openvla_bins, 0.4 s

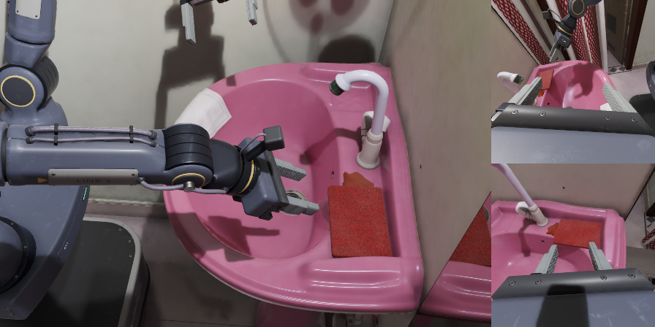R 90 43 806, 75 23 62, 23 79 -57, 55. L -44 -244 914, 11 95 -29, -92 20 33, 110. Camera 765, 0 -64 -77

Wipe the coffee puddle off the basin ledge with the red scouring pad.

168 132 153 116 130 134 128 128 128 128 128 128 128 255
